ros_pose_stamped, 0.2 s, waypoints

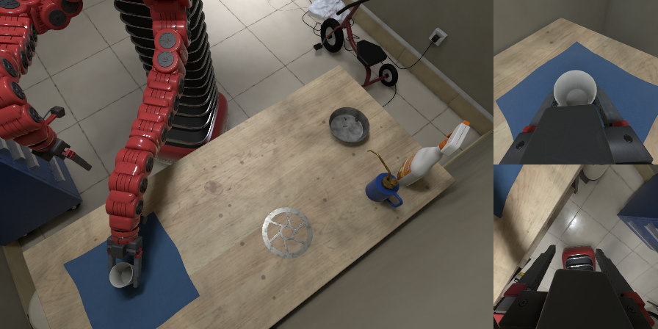R 629 -17 135, 0 0 -100, -20 -98 0, 80. L 920 211 52, 79 2 -62, 2 -100 0, 59. Camera 856 556 925, -37 -8 -93, -19 98 -1
right_pose: {position: {x: 0.6288, y: -0.0166, z: 0.1353}, orientation: {x: 0.995, y: -0.102, z: 0.000, w: 0.002}}
right_gripper: {position: 0.0800}
left_pose: {position: {x: 0.9205, y: 0.2112, z: 0.0519}, orientation: {x: -0.899, y: -0.008, z: -0.438, w: 0.006}}
left_gripper: {position: 0.0592}

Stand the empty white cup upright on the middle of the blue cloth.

right_pose: {position: {x: 0.6290, y: -0.0165, z: 0.1267}, orientation: {x: 0.995, y: -0.102, z: 0.000, w: 0.003}}
left_pose: {position: {x: 0.9209, y: 0.2108, z: 0.0443}, orientation: {x: -0.899, y: -0.008, z: -0.438, w: 0.006}}
left_gripper: {position: 0.0496}
